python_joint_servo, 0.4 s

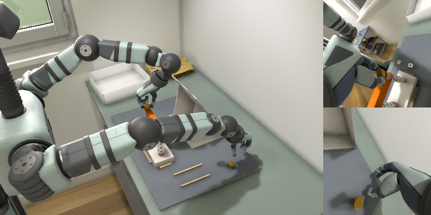R joints 104 7 20 41 8 -29 -31, 732 -181 814, 0 0 -100, 96 29 0, 39, tips 12 13 105, 20 65 105, 5 65 105, -8 34 55. L joints 126 -9 23 56 -35 -112 -142, 477 54 957, -1 0 -100, 91 -42 0, 11, tips 13 -23 104, 13 -57 105, 5 -37 58, -8 -35 51. Torso joints 612. Base. Camera 187 -862 1629, 29 76 -58, 91 -40 -7
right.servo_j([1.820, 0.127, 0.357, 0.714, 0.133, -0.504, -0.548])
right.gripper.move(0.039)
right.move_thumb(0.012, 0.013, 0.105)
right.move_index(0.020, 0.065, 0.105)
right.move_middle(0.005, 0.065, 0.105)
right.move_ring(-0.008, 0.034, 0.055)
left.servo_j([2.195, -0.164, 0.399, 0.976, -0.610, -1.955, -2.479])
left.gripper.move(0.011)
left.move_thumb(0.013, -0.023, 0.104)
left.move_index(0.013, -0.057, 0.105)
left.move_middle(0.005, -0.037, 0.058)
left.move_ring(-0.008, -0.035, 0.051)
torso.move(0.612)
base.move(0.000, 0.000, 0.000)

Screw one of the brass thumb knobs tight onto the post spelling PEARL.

left.servo_j([2.192, -0.148, 0.416, 0.976, -0.572, -1.949, -2.456])
left.gripper.move(0.013)
left.move_thumb(0.013, -0.021, 0.104)
left.move_index(0.013, -0.058, 0.105)
